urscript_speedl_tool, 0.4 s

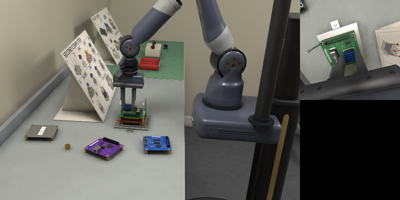R -60 533 1246, 0 100 0, -100 0 9, 26. Base. Camera 605, 2 38 92, 100 -4 0

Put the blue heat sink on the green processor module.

speedl(in_tool([0.001, 0.003, 0.016, 0.00, 0.00, 0.00]), a=5)
rq_move(215)
set_base([0.000, 0.000, 0.000])
